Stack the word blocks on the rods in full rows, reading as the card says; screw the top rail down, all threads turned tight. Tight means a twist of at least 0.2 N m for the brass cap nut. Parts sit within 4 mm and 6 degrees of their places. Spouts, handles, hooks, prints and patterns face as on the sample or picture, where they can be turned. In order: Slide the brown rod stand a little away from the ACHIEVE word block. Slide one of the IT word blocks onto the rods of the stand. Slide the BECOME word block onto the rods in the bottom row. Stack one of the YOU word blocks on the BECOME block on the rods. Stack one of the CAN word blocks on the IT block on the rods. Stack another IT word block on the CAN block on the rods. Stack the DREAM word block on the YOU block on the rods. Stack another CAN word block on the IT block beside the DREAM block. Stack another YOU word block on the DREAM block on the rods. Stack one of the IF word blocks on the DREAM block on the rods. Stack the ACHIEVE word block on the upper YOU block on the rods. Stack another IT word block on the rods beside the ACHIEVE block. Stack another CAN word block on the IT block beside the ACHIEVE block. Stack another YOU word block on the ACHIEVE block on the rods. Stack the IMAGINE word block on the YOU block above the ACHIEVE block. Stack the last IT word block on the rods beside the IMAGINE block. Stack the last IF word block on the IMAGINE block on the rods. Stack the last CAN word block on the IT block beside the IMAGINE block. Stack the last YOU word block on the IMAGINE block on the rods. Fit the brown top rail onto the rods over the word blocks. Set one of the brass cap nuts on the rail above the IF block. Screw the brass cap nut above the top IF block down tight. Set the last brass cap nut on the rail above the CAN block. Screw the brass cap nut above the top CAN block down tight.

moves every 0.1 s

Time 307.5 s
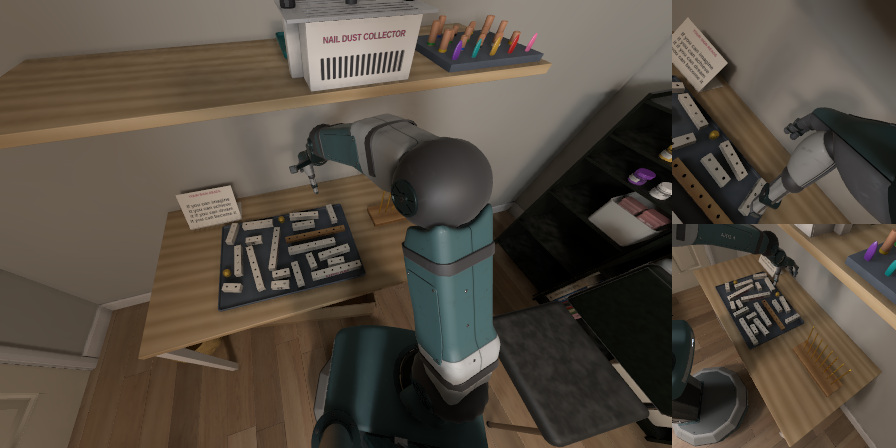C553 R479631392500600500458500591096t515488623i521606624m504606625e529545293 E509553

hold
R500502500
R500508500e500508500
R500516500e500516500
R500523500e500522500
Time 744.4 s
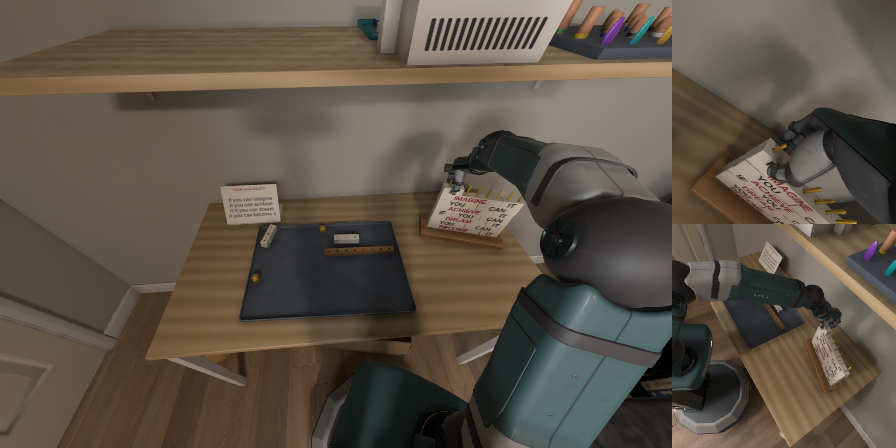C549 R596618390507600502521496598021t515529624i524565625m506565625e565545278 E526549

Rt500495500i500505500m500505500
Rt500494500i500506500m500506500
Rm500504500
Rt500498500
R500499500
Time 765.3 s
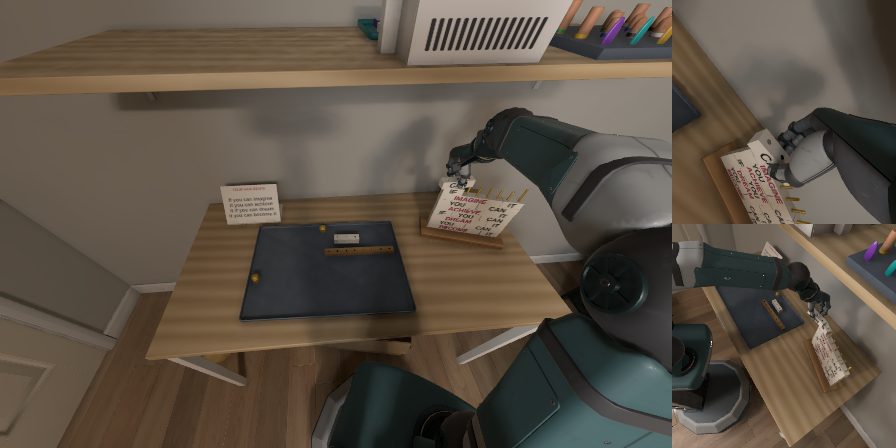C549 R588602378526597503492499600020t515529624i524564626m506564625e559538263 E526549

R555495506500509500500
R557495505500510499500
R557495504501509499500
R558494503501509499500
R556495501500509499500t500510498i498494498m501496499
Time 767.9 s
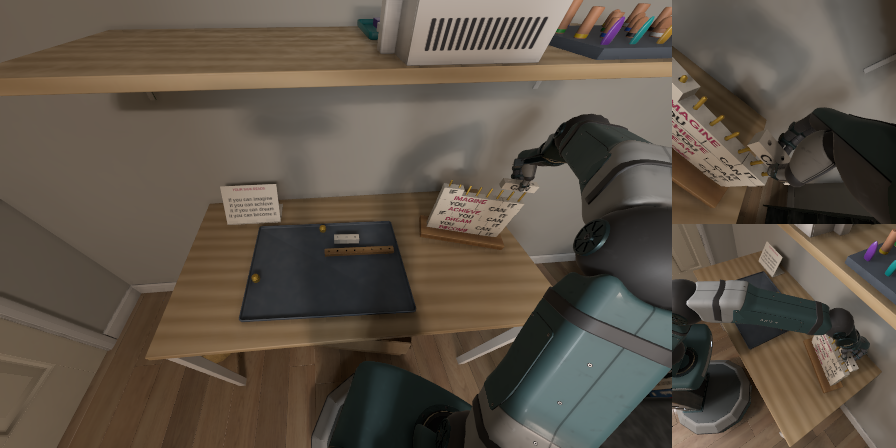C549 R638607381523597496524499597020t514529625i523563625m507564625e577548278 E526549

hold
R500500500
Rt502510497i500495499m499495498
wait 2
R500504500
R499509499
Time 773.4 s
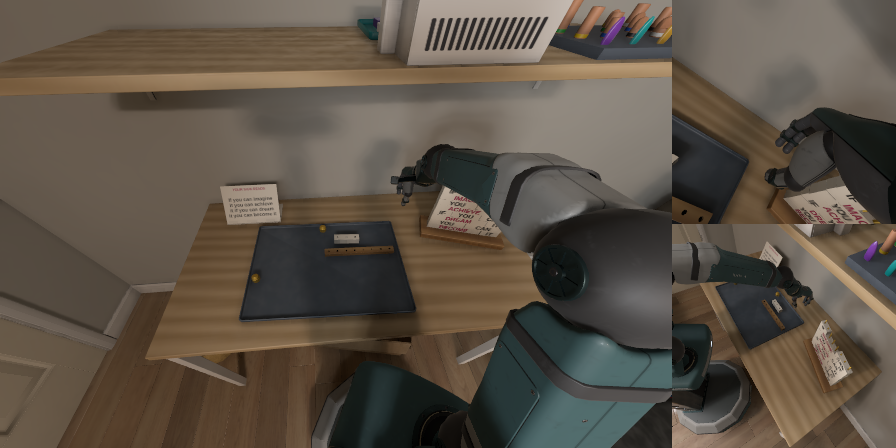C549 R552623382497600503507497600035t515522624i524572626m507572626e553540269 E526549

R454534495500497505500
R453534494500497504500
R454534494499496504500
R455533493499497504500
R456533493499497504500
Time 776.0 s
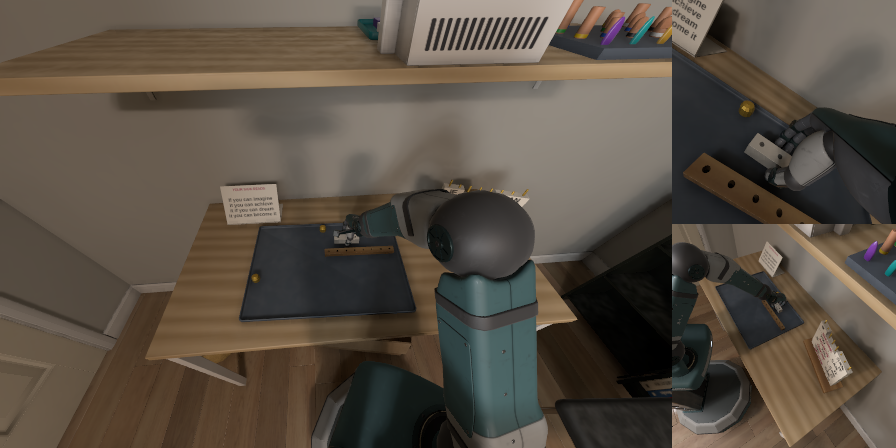C549 R511665376482598500499500600033t515523624i524571626m507571626e540551287 E526549

Ri500493500m500494500
Rt500505500i500493500m500494500
Rt500504500i500493500m500494500
Rt500499500i500498500m500494500
Rt501505499i499497499m500499499
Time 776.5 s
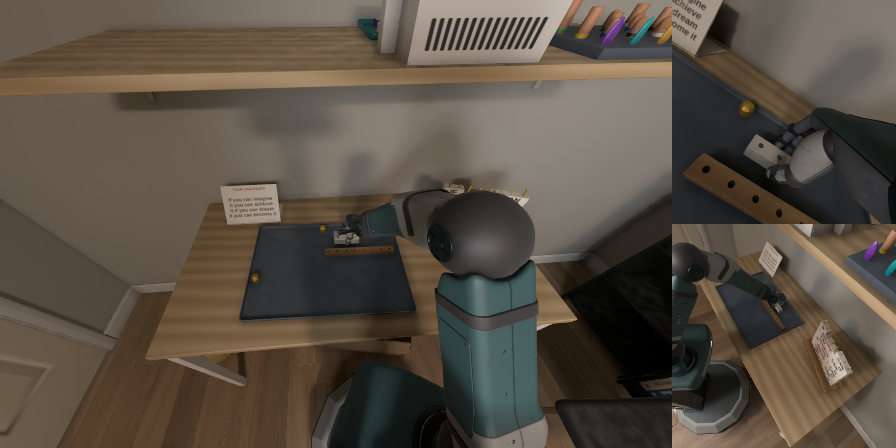C549 R511665376482598500499500600022t515526625i524562626m507562626e540551287 E526549

Rt501510497i499496498m500498498
Rt501514497i499494498m499497498
hold
Ri499493498m500495498
hold
hold
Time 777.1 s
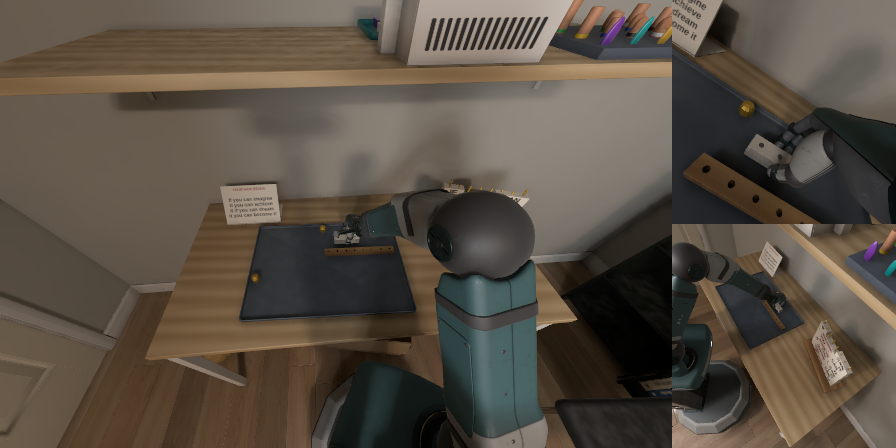C549 R511665376482598500499500600020t514528625i524562626m507563625e540551287 E526549

R501491500500501501500
R502482499498503502500
R505479498494508504500
R509482496490515507500
R512485495486521509500
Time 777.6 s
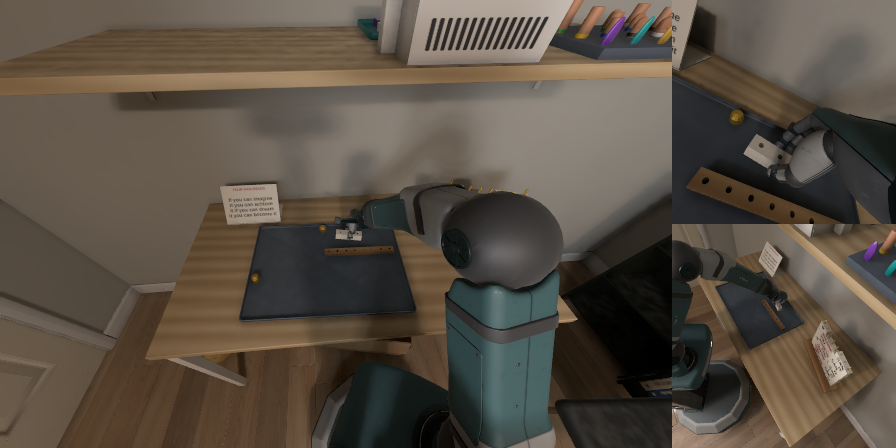C549 R514657374474596493514511598020t514528625i524562626m507563625e542548283 E526549

R514488493484525510500
R516492492483528510500
R516497491483529509500
R516499491482530508500
R517499490482532507500
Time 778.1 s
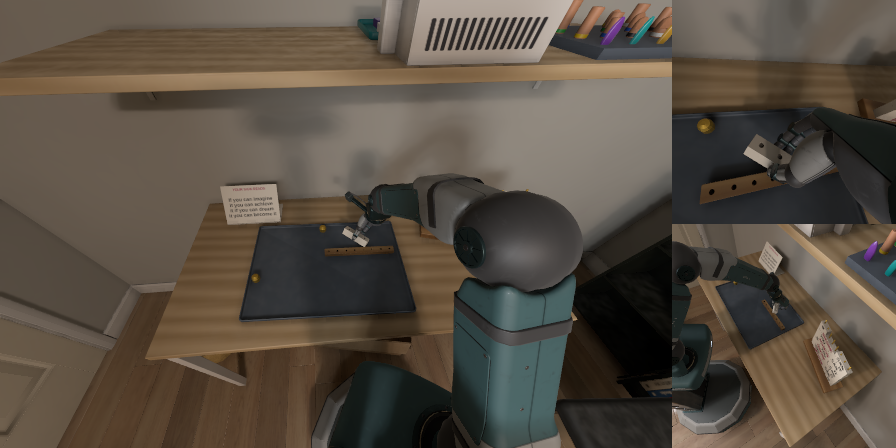C549 R520654370452586485555544571020t514528625i524562626m507563625e544547282 E526549

R516499489482533506500
R516498489482534504500
R516498489482534502500t503512497
R515498488483534500500
R514498487483534499500
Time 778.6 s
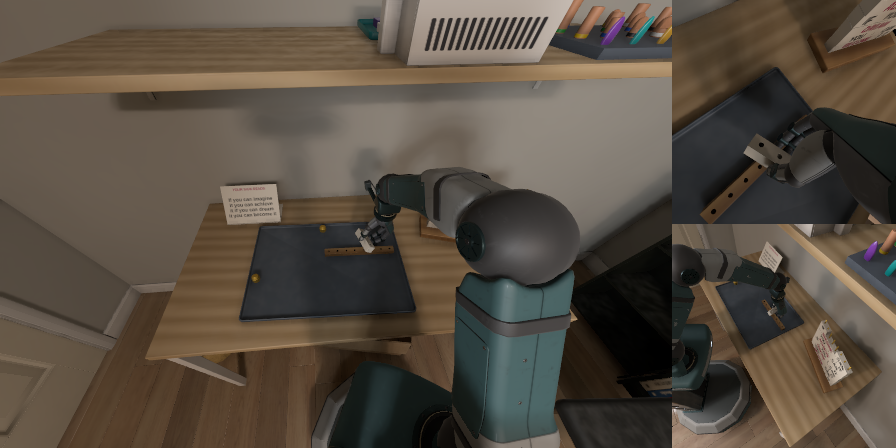C549 R528652364440580493579560511020t515528625i524562626m507563625e546548284 E526549

R514498488483534497500
R513498488483534495500
R512497488484534493500
R511497488484533491500
R511497488484532489500
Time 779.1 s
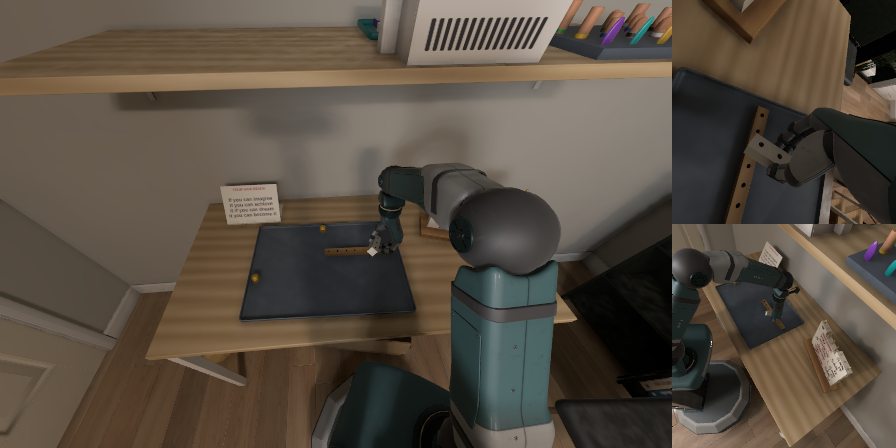C549 R535651358449586504572544447020t516528625i524562626m507563625e547551289 E526549

R510498488484531487500
R509499489484530486500
R508502490486525486500
R507505492489521487500
R506509493490518487500
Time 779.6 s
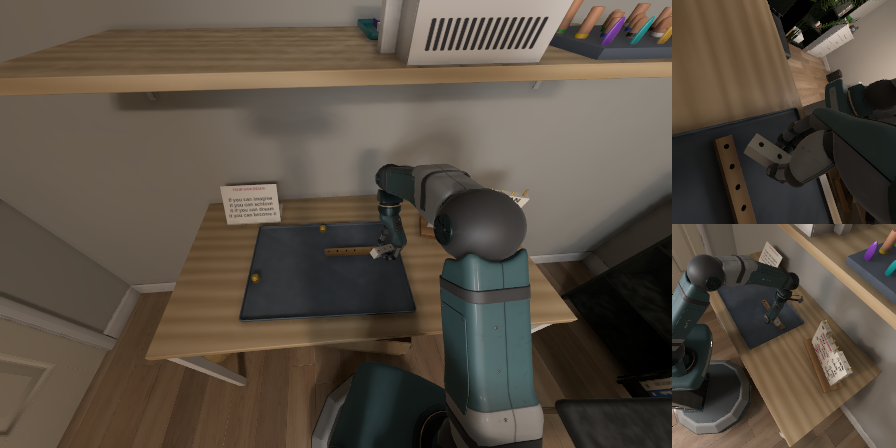C549 R540652353471596501547515413020t516528625i524562626m507563625e546557296 E526549

R505514494491516488500
R504520496493511491500
R503522497496506495500
R501518499
R500514500
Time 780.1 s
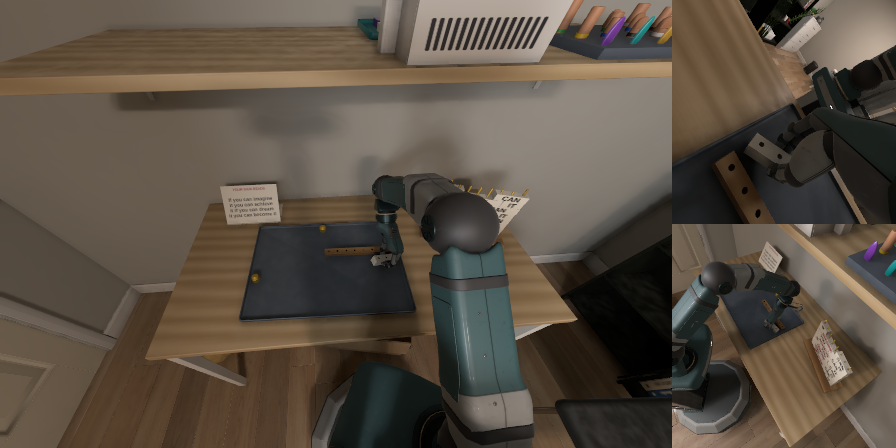C549 R542662350483598494532500405020t516528625i524562626m507563625e546564302 E526549

R500512500500500500500t501512497
R500511500
R501506500500499501500
R501502500500498502500
hold
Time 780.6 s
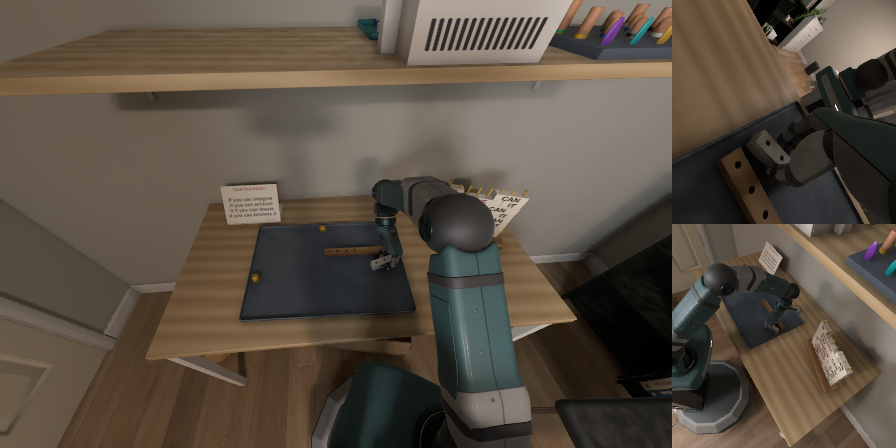C549 R542665351482598494533500406020t515528625i524562626m507563625e546566304 E526549

hold
Rt500509498i499495499m499497499
R500500500t500503500i500498500m500499500
Rt500499500i500501500m500501500
Rt500497500i500503500m501503500
Rt500495500i500505500m500505500
Rt500493499i500509499m500508500
Rt500496499i500507499m499505500
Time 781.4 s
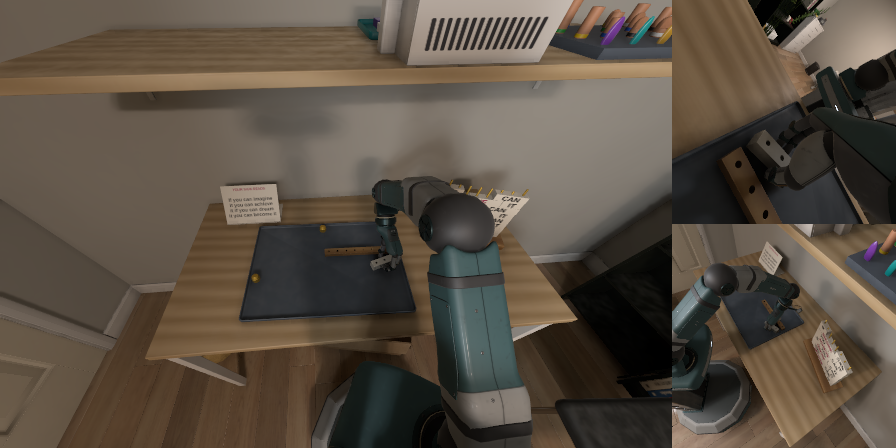C549 R542665350482598494534500406033t515522625i524570626m507570625e546566304 E526549

Rt500499500i499504500
R500497500t500501500
R500489500i500499500
R500481500
R501475500501497502500
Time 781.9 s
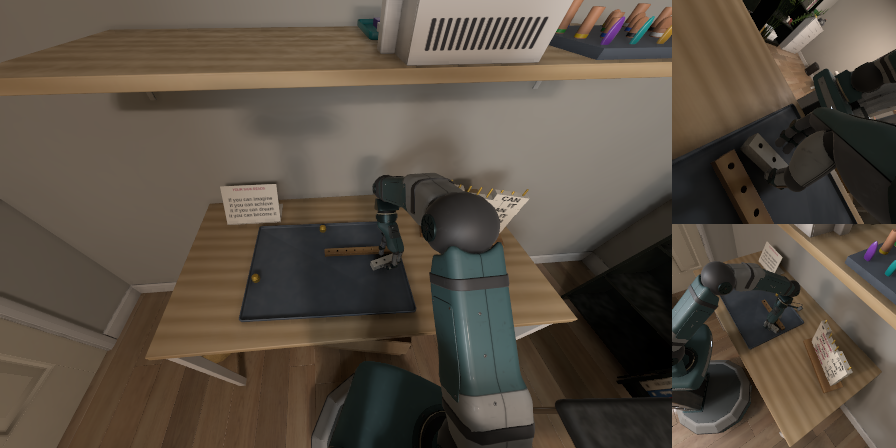C549 R542660350482598494534501406034t515522624i524571626m506571625e546564302 E526549

R501476500503494506500
R502484499506489510500
R503493499509483514500
R503497500512476518500
R503498500514470519500
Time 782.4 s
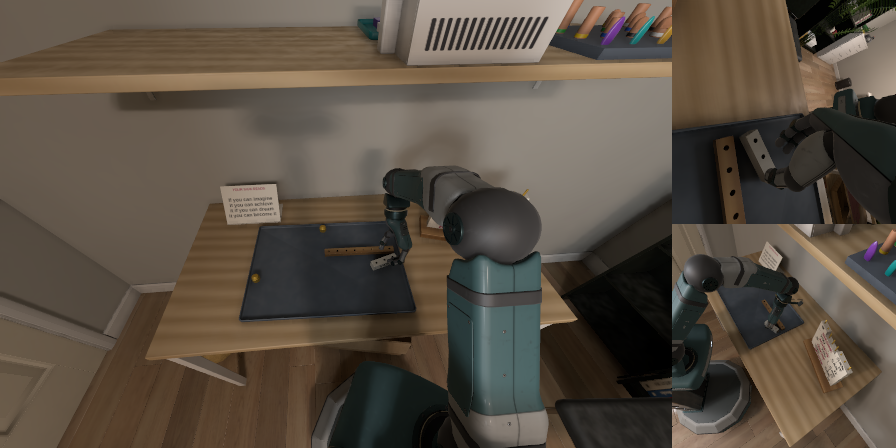C549 R543654351463593499554521418034t515522624i524571625m506571625e548555294 E526549

R502498500515467518500
R502499500516465516500
R501499501517464514500
R501499501517464511500
R500499501516463508500
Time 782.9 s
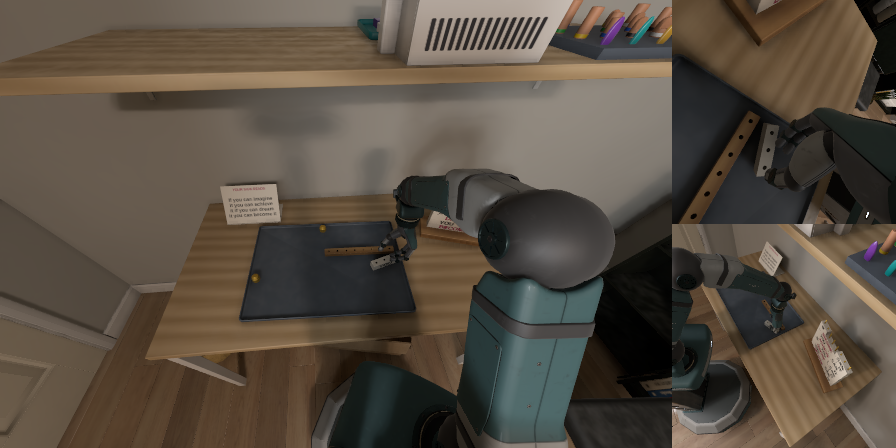C549 R543653351440580492580557481034t515522624i524571625m506571625e551547283 E526549

R499499502516462506500
R499498502516462504500
R499498502516462501500
R499498501516462499500
R498498501516462497500
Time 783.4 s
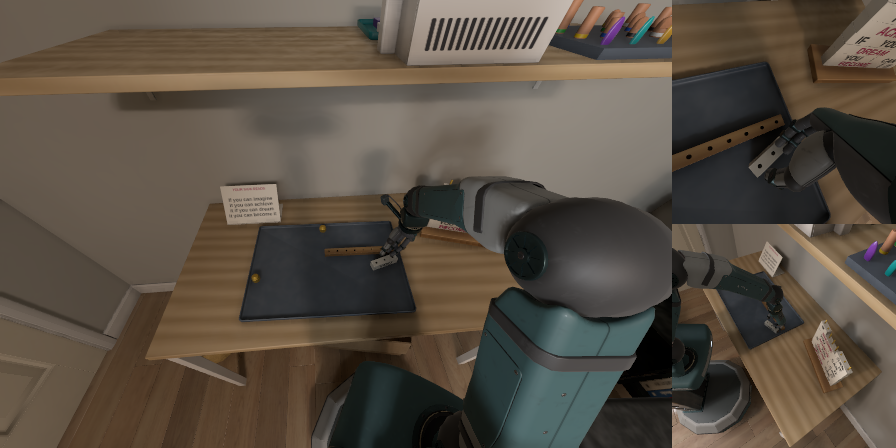C549 R543652351450583475566555551034t515522624i524571625m506571625e552542275 E526549

R497498500516463495500
R497498500516463493500
R497498500516463491500
R496498500516463489500
R495498499515464487500
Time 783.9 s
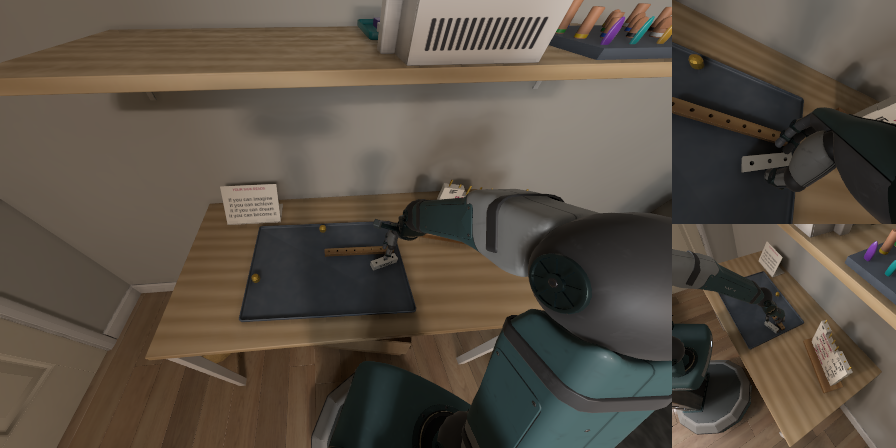C549 R542652351478595476528530591034t515522624i524571625m506571625e551539267 E526549

R495498498515465486500
R496498497515467485500
R496499497514470485500
R497500497512476487500
R497503498510481489500
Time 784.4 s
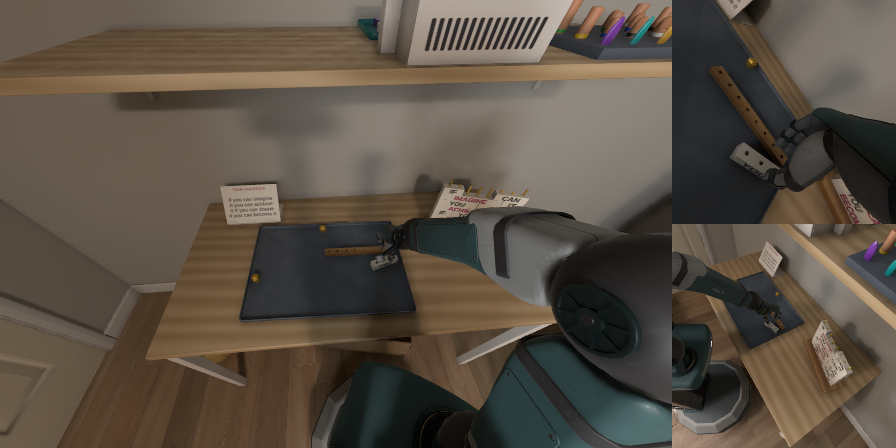C549 R542651351514599500474503597034t515522624i524571625m506571625e550537261 E526549

R498510498508486491500
R498515499505490494500
R499514499
R500509500
R500505499500500500500
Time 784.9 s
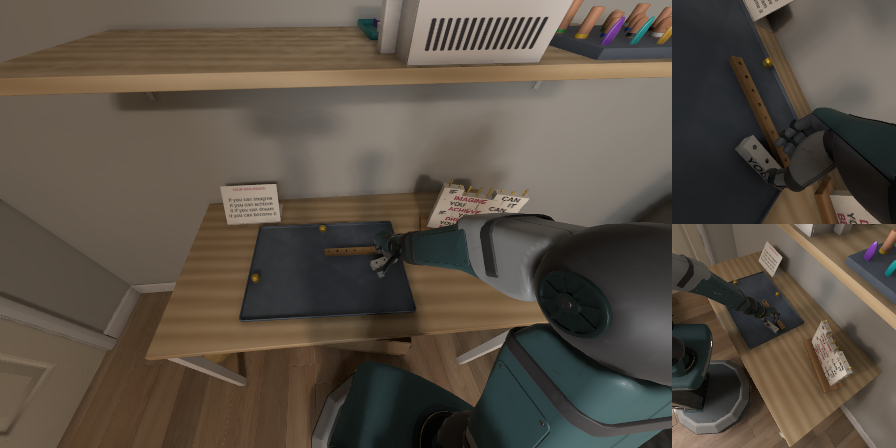C549 R542657351521597508463500593034t515522624i524571625m506571625e550538264 E526549

hold
hold
R501506500
R501513500500501501500
R501516500
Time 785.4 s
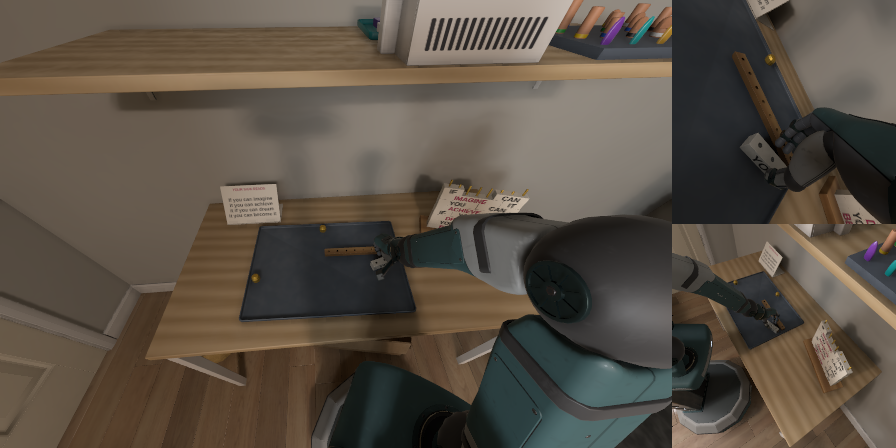C549 R542661351521598508464500593034t515522624i524571625m506571625e550539266 E526549

R500515500
R500511500
R500508500
hold
hold
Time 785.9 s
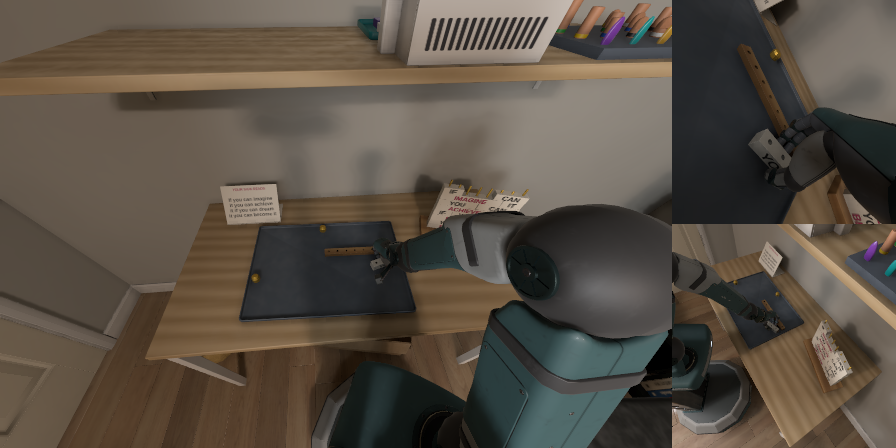C549 R542665351520598508464500593034t515522624i524571625m506571625e549540271 E526549

R500500500
hold
Rt500505500i500495500m500495500
hold
Ri500494500m500495500
Rt500504500i500494500m500495500
Rt500504500i500494500m500495500
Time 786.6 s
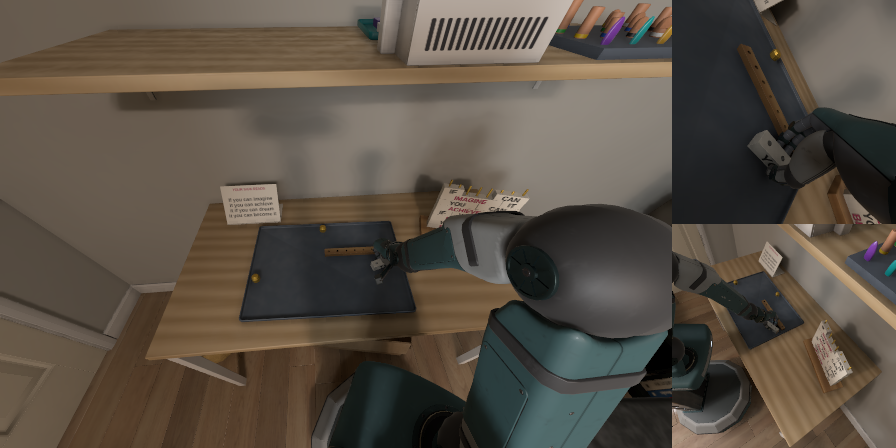C549 R542665351520598508464500593022t515527624i524564626m506564626e549540271 E526549

Rt500499500i500494500m500495500
Rt500502499i499498499m500499499
Rt501508498i499498498m500498498
Rt501513497i499497498m500498498
Rm500497499
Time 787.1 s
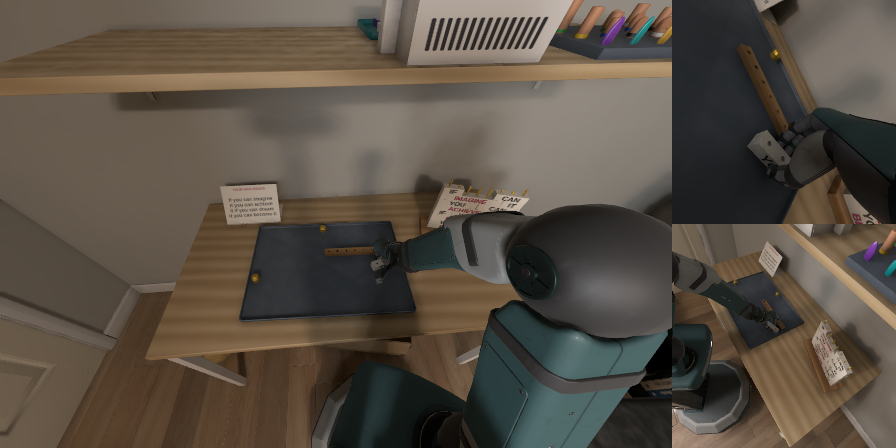C549 R542665351520598508464500593020t515528624i524563625m506563625e549540271 E526549

Ri499495499m500496499
hold
hold
R501493501
R504485502500501500500
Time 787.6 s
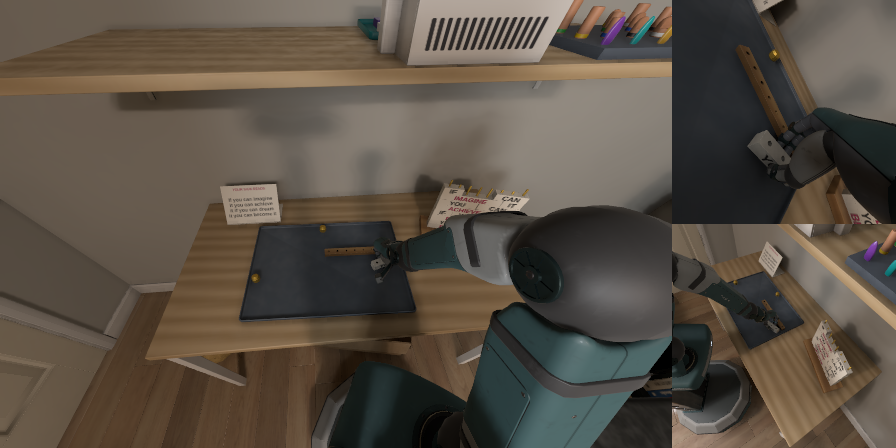C549 R542663351521598508464500593020t515528624i524563625m507563625e549540270 E526549

R511476507500504500500
R519471512500506501500
R526467516499508501500
R530463518499508501500
R533461519500509501500
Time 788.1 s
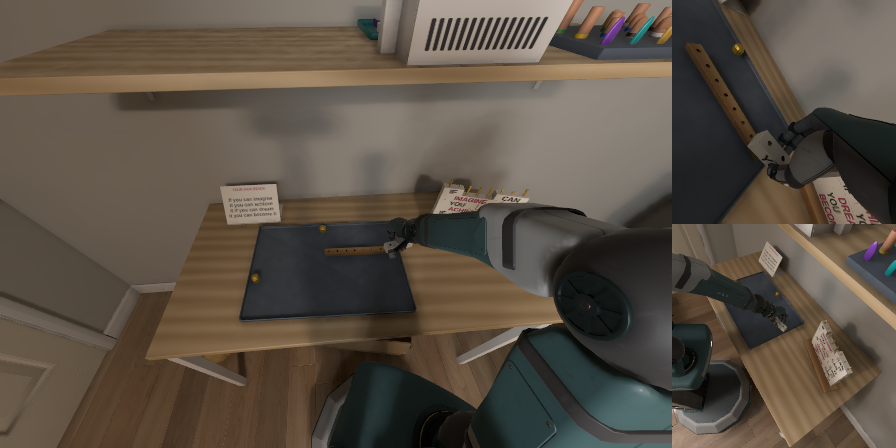C549 R553647358520598505476500597020t515528624i524563625m507563625e552537262 E526549

R534461519500509501500
R534461518500508501500
R534461518500508500500
R534461517500508501500
R535462517500508501500
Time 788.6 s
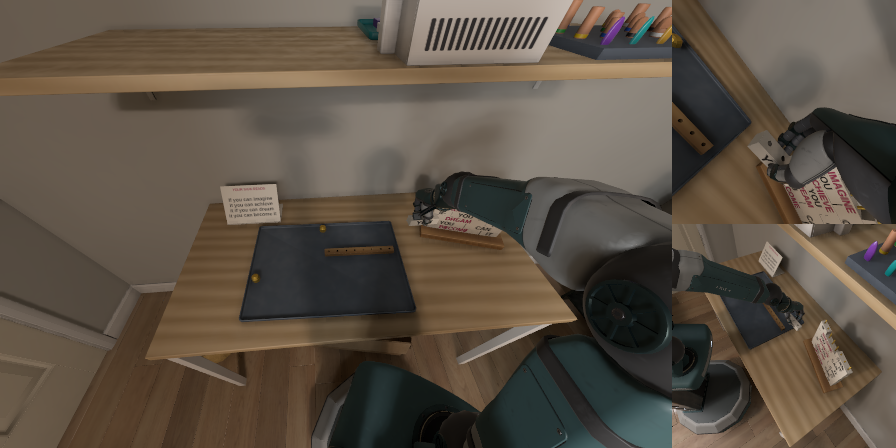C549 R570626367518598502491500600020t515528624i524563625m507563625e555536259 E526549

R535462517500508501500
R535462516500508501500
R535463516500507501500
R535465515500507500500
R531469513500506500500
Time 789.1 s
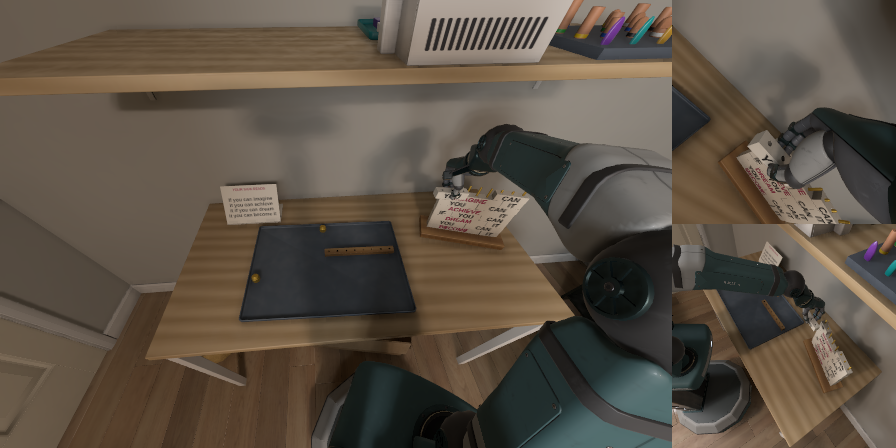C549 R586609375517599499503500600020t515528624i524563625m507563625e559537262 E526549

R527474510500505500500
R527484510500505500500
R530492511500506501500
R536496514501507501500
R542497515501508501500
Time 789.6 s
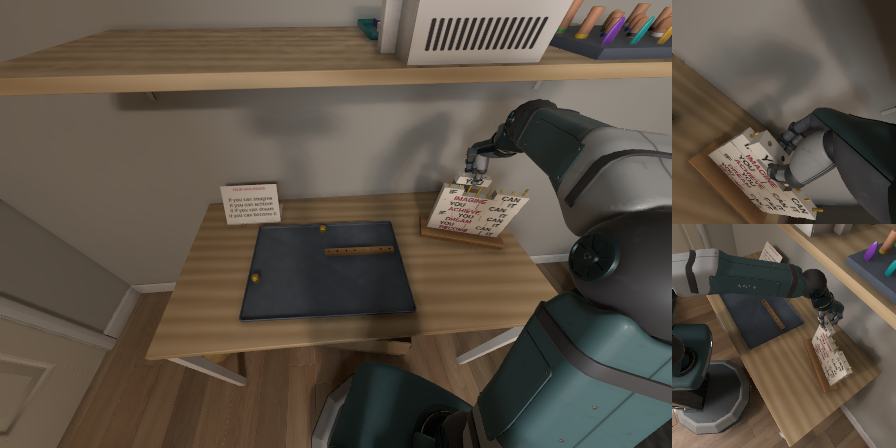C549 R603601382515599497515500599020t515528624i524563625m507563625e564541270 E526549

R540499513500507501500
R533501511500506501500
R522503506501504500500
R512507503
R505506501
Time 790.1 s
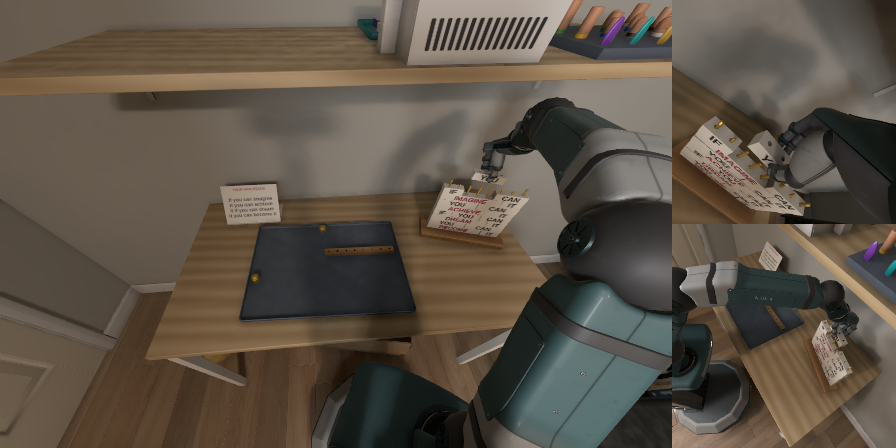C549 R615603386513599497523500597020t515528624i524563625m507563625e570545277 E526549

R502504500
hold
hold
R500500500
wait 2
R500501500
R500503500
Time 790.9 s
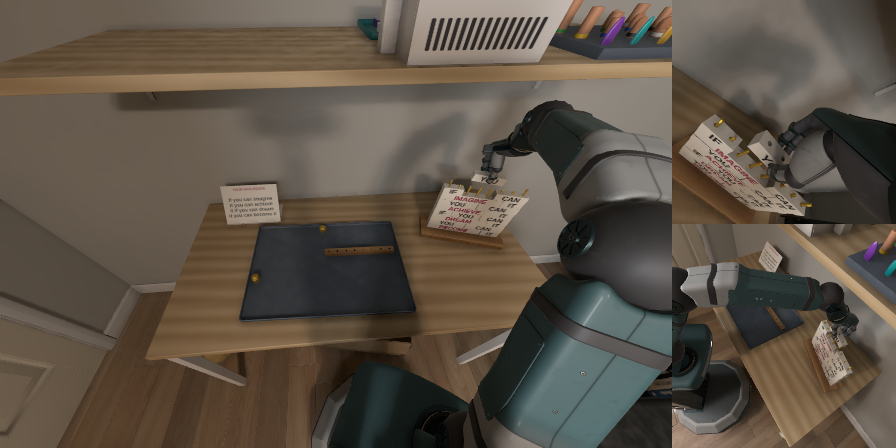C549 R615603386514599497523500597020t515528624i524563625m507563625e570546277 E526549

R501505500501501500500
R501506500
R500506500
R500505500501500500500
R500505500
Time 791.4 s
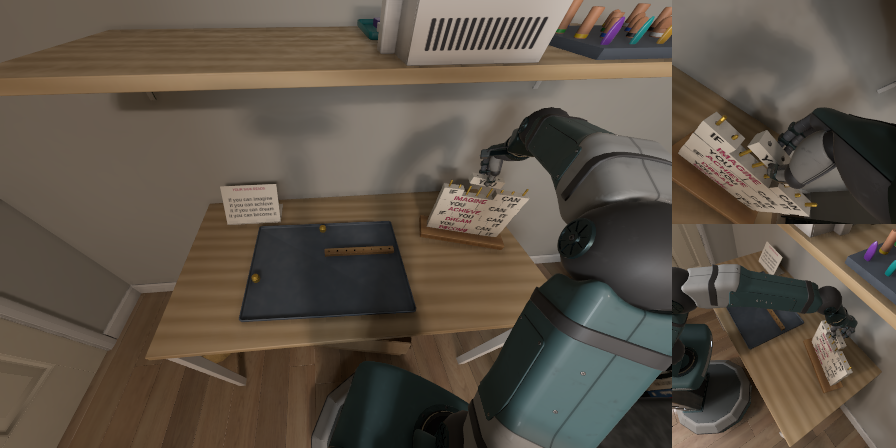C549 R616606386514599498523499597020t515528624i524563625m507563625e570545277 E526549

R500505500501501500500
R500506500
R500505500
R500504500
R500504500
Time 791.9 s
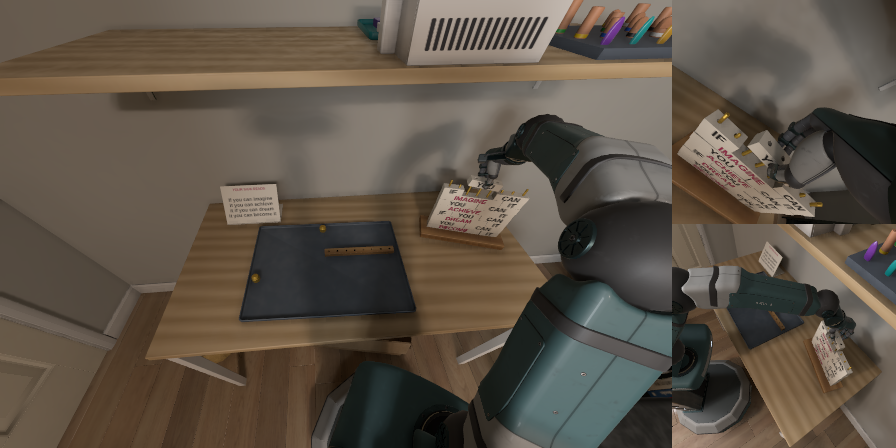C549 R616609386513599499524498597020t515528624i524563625m507563625e570545277 E526549

R500505500
R500504500
R500504500
R500504500
R500505500
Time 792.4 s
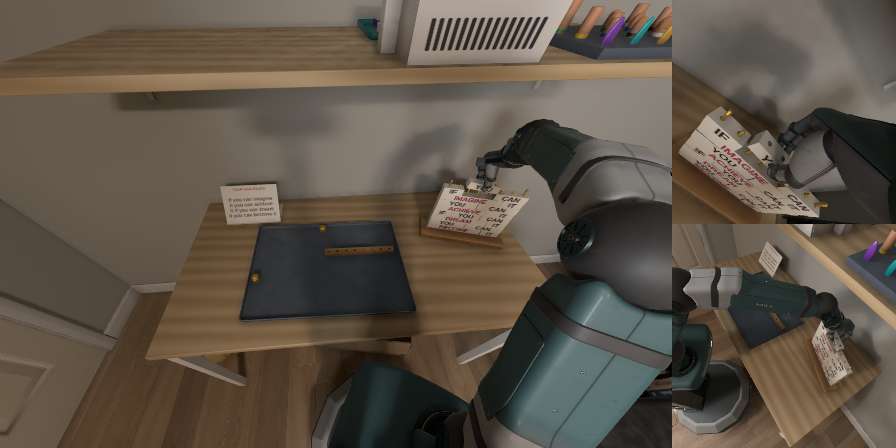C549 R616611386513599499524498597020t515528624i524563625m507563625e570546277 E526549

R500505500
R500505500
R500505500
R500506500
R500506500
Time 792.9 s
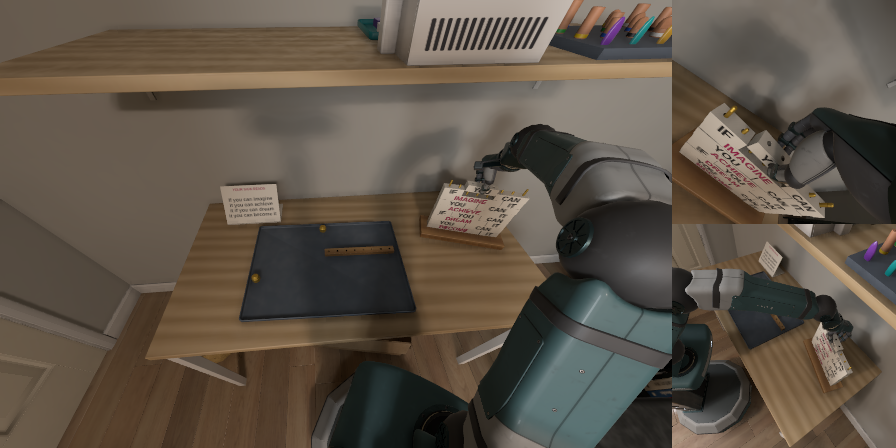C549 R615614386513599499524498597020t515528624i524563625m507563625e570546278 E526549

R500505500
R500505500
R500505500m499495498
R500505500
R500505500
